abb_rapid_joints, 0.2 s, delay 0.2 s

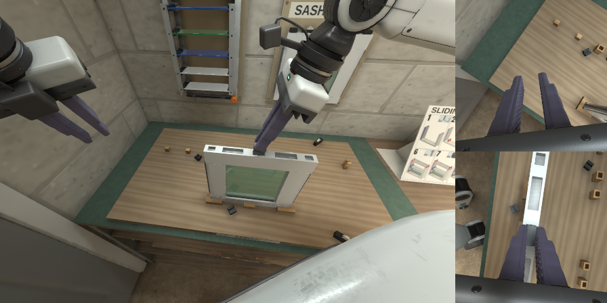R joints 124 66 -100 125 114 -82 -2, 377 -204 310, 15 26 -95, 88 -48 1, 13. L joints 130 36 -104 111 -81 81 -93, 480 131 362, 43 0 -90, 22 -97 11, 23. Torso joints 358. Base. Head -21 46. Camera 145 -29 568, 65 -25 -72, -36 -93 0
T_ROB_R: MoveAbsJ [124.2,65.9,-100.4,124.5,113.6,-81.7,-2.1], vmax, fine, tool0;
T_ROB_R: g_MoveTo 12.6;
T_ROB_L: MoveAbsJ [130.0,36.3,-103.5,111.0,-80.9,81.3,-93.4], vmax, fine, tool0;
T_ROB_L: g_MoveTo 22.7;
Set_torso [357.7];
Set_base [0.0,0.0,0.0];
Set_head [-21.2,45.8];

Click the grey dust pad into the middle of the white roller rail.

T_ROB_R: MoveAbsJ [126.2,65.8,-103.2,124.8,114.0,-80.5,-2.4], vmax, fine, tool0;
T_ROB_R: g_MoveTo 0.3;
T_ROB_L: MoveAbsJ [130.2,36.3,-103.5,110.8,-80.7,81.4,-93.5], vmax, fine, tool0;
Set_torso [356.4];
Set_head [-21.1,45.8];
